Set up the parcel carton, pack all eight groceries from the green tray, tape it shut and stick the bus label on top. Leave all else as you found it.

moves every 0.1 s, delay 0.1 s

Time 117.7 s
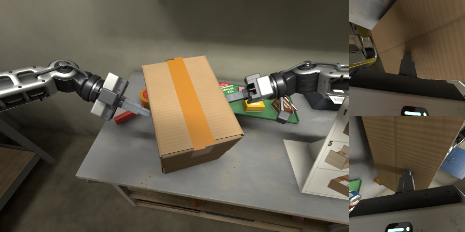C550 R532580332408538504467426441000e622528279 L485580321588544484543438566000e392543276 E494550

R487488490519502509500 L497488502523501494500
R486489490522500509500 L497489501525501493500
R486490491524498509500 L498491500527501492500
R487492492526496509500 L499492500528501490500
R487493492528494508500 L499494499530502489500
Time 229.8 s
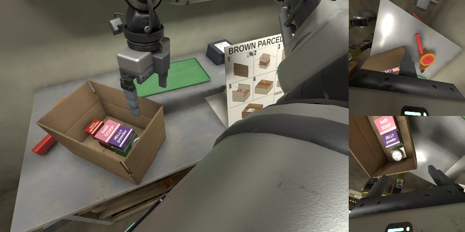C553 R488571318496599489552511585108e559517345 L404570296503599512440492580000e391537222 E457553

R493503497497541494500 L513505529499494498500
R493504497497541495500 L513505529499494498500
R493503497496541495500e497496501 L512505529499495497500
R493503497495541496500e498496500 L512506529500495497500
R493504497495540497500e500500500 L512507529500495498500
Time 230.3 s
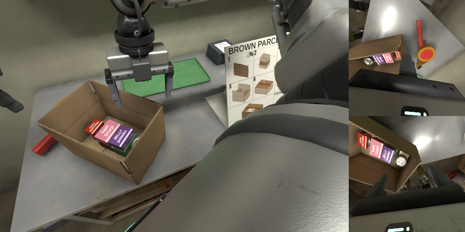C553 R484573317498599486597505523108e554516346 L411573313506599510431497573000e399537238 E457553

R493505497495538497500e501501500 L511507527500495498500
R495503498496530498500 L509505521500496498500
R496501498498520499500 L506503514500497499500
R498501499499510500500 L503501507
hold
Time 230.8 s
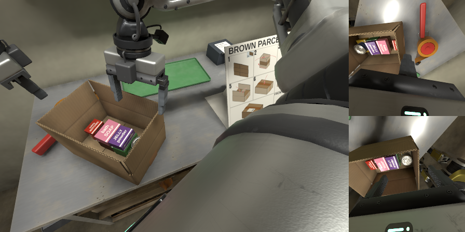C553 R481574315492598481593500462108e554516345 L416576325509599510426500567000e408536249 E457553

hold
hold
R500505499 L500506500
R501511499 L500514499
R501519499 L500524498500499500500
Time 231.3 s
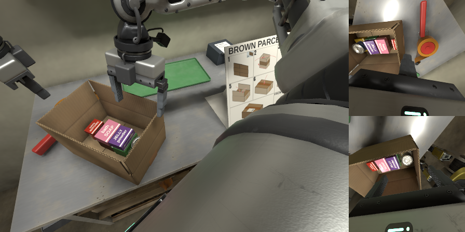C553 R481576315492598481592500460108e554516346 L416578326509599510425500567000e408536249 E457553

R500523500 L501529498
R496520501 L505523496
R490512504 L510514494
R484506506500499500500 L516506492
R481503508 L521502491
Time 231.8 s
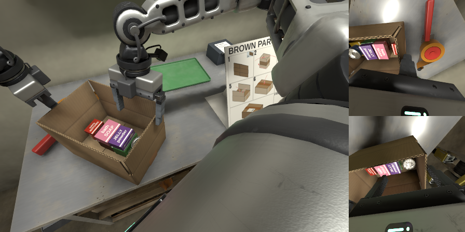C553 R478585316492598481592500460108e552520346 L419589323509599511425500566000e407543247 E457553

R480503509500500500500 L523503490
R480505509 L525506490
R479508509 L525511491
R480511508e481501500 L523515492
R482513508 L520519493
